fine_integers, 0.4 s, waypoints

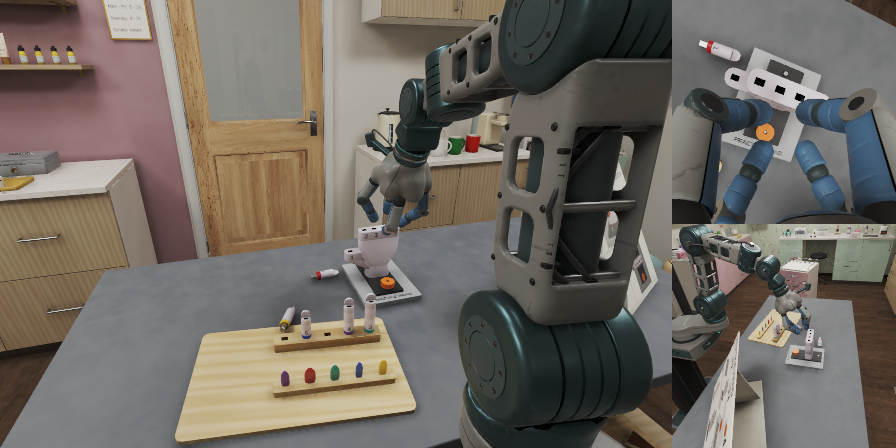R 646 14 1037, 44 0 -90, -34 -93 -17, 36, tips 0 -27 157, 27 0 157, 0 28 157, -27 0 157. Base. Camera 35 297 1322, 88 -25 -41, -27 -96 0
64636,1361,103738,-29232,5690,-6789,3557,0,-2699,15721,2729,0,15740,0,2757,15736,-2708,0,15735,0,0,0

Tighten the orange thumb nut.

62700,1350,102286,-29153,8559,-3965,3644,0,-2730,15740,2834,0,15780,0,2788,15771,-2809,0,15775,-2,0,1
